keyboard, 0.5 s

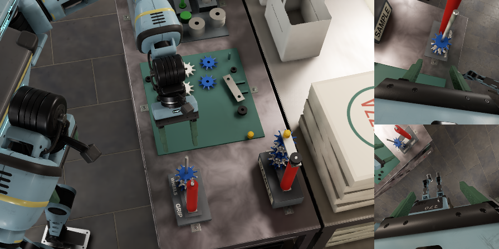R -232 930 461, 0 100 0, -21 1 -98, 110. L -13 1239 689, 13 84 -52, -97 0 -25, 68. Base. Camera 1334, 0 86 52, 100 0 0

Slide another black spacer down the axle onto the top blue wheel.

L> a30 f25 w102 q7
